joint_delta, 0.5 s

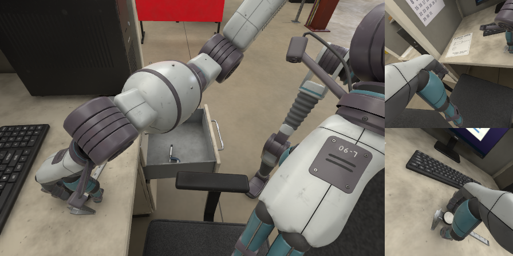R joints 50 18 -15 77 -10 -88 67, 814 -383 329, -1 0 -100, 50 -87 -1, 57, tips 21 19 153, 30 97 155, 6 97 155. L joints 56 16 -45 112 10 -100 48, 679 -27 502, 0 0 -100, -100 0 0, 119, tips 21 13 152, 30 -130 154, 6 -130 154. Torso joints 501. Camera 823 -57 782, -56 -42 -71, -63 77 4

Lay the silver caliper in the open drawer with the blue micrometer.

R498498500491497511504501t500499500i500500500m500500500 L501499500498500501500500
